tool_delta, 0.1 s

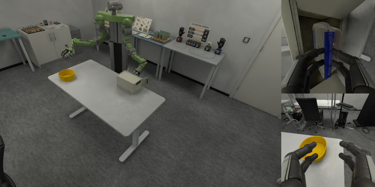R -915 971 1815, -39 53 -75, -89 -1 46, 60, tips 18 -38 146, 18 38 146, -18 38 146, -18 -37 146. L -17 1114 1622, -48 58 -66, 34 81 47, 12, tips 18 13 146, 18 -15 146, -18 -15 146, -18 14 146. Base. Camera 1202, 4 64 77, 100 -6 0

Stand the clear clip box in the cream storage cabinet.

R500500500500500500501t500500500i500500500m500500500r500499500 L500500500497500500488t500497499i500506498m500506497r500495498 B500500500
